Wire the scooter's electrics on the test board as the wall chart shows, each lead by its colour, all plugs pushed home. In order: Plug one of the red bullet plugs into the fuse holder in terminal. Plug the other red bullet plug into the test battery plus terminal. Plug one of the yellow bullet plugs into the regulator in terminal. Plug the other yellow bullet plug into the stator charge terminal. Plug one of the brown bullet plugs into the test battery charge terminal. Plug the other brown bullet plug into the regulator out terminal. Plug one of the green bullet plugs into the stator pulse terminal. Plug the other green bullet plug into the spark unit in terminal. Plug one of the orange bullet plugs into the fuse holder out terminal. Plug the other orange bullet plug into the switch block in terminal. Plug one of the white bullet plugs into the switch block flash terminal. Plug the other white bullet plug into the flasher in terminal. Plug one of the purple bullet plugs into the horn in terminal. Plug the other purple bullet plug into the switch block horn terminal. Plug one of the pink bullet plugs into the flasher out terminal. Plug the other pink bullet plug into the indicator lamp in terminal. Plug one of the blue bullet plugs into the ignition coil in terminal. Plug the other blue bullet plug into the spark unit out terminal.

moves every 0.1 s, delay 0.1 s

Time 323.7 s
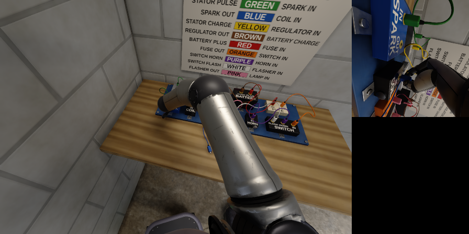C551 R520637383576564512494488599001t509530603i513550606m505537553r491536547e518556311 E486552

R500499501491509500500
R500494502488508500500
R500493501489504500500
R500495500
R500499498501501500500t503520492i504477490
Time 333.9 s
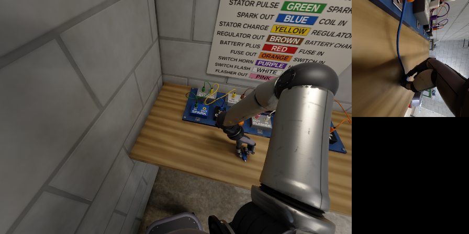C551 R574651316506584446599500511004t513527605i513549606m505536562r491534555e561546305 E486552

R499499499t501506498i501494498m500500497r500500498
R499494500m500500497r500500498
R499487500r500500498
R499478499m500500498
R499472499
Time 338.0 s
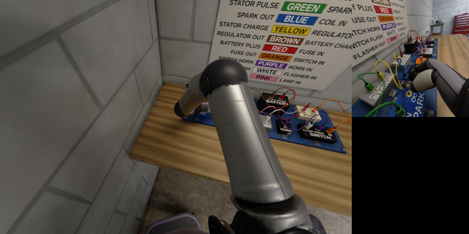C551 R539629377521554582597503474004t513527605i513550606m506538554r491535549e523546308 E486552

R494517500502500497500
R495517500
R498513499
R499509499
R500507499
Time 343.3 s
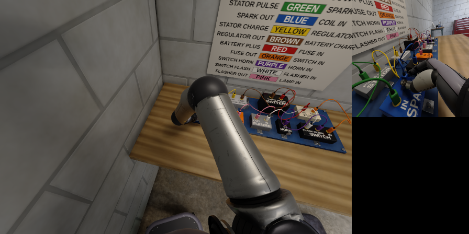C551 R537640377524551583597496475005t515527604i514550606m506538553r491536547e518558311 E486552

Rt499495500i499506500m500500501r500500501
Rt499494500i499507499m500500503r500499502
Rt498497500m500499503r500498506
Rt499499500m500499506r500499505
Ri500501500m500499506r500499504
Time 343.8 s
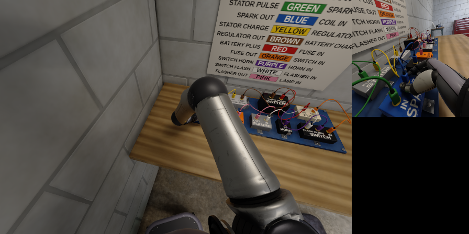C551 R537641377524551582597496475014t513521604i513558605m506537556r492534550e517558311 E486552

R500498499501500501500r500500503
R500496499501500503500r500500504
R499490497502500504500m499501502r500500504
R497478490r500500503
R495464482r500500501
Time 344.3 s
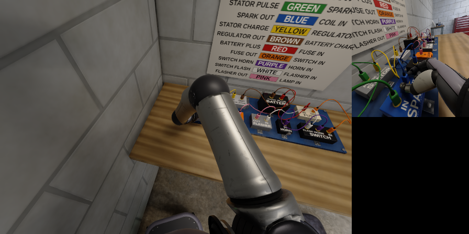C551 R537639377523551583597499474014t513521604i513559605m505536562r492534556e518557311 E486552

R494447476r500500499
R493435474e502440472
R494426477
R495422481
R497420488
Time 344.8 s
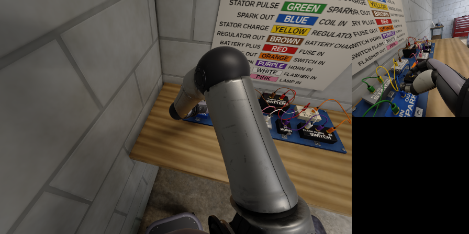C551 R535621369522551583597500475015t513521604i513559605m505537562r492534556e519538303 E486552

R499425494
R500438501
R501454504500500500500
R501473505
R500486503
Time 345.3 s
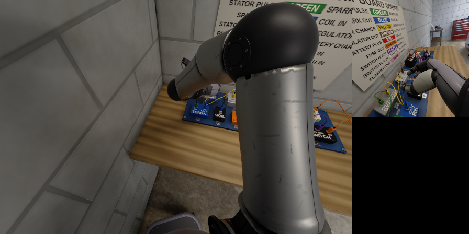C551 R535593368522551583597500475015t513521604i513559605m505537562r492534556e525521291 E486552

hold
R499497500500500500500
R499499499
hold
hold
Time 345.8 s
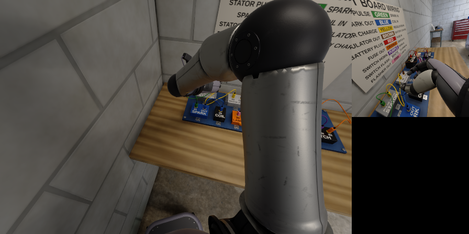C551 R535591368522551583597500475015t513521604i513559605m505537562r492534556e526520290 E486552

hold
hold
R500500499
hold
hold
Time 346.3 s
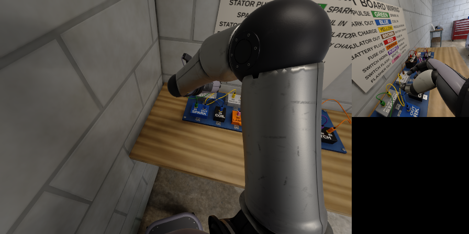C551 R535591368522551583597500475015t513521604i513559605m505537562r492534556e526520290 E486552

done
